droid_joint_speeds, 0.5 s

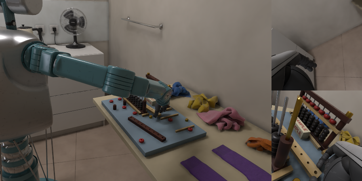R joints 83 81 -97 83 111 -30 -11, 510 -490 833, -1 21 -98, 100 5 0, 12, tips 18 27 107, 17 65 108, 6 43 66. L joints -24 45 20 144 39 -80 26, 317 345 825, -14 -1 -99, -99 0 14, 96, tips 15 12 123, 21 -106 124, 4 -106 125. Torso joints 259. Base. Camera -330 -959 1385, 74 54 -40, 61 -79 4

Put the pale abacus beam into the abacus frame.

[0.01, 0.19, -0.03, 0.14, -0.47, 0.11, 0.72, 1.00, 0.000, 0.000, 0.000, 0.000, 0.000, 0.000, 0.000, 0.002, -0.003, 0.00, 0.00, 0.00, 0.00, 0.00, 0.00, 0.00, 0.00, 0.000, 0.000, 0.000, 0.000, 0.000, 0.000, 0.000, 0.000, 0.000, 0.000, 0.000, 0.000, 0.000]
